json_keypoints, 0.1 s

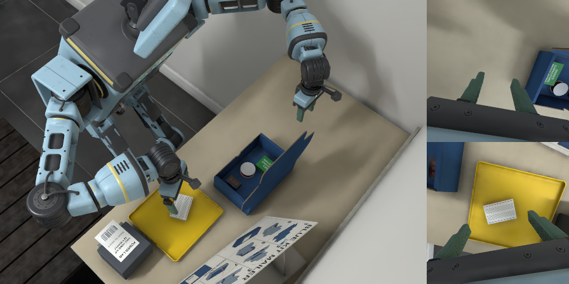R 442 -226 105, 17 6 -98, 36 -93 0, 108. L 601 251 151, 9 0 -100, -10 -99 -1, 50. Base. Camera 822 -627 1330, -29 43 -86, 80 60 3
{"right": {"points": [421.6, -233.6, 223.0, 418.7, -166.0, 105.0, 464.5, -285.5, 104.9]}, "left": {"points": [590.7, 251.5, 270.1, 597.6, 216.4, 150.3, 604.8, 286.5, 150.9]}, "base": [0.0, 0.0, 0.000]}

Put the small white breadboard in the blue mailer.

{"right": {"points": [421.9, -234.9, 204.0, 419.0, -167.4, 86.0, 464.7, -286.9, 85.9]}, "left": {"points": [590.6, 251.4, 270.2, 597.6, 216.2, 150.4, 604.8, 286.3, 151.0]}, "base": [-0.1, -0.1, 0.000]}
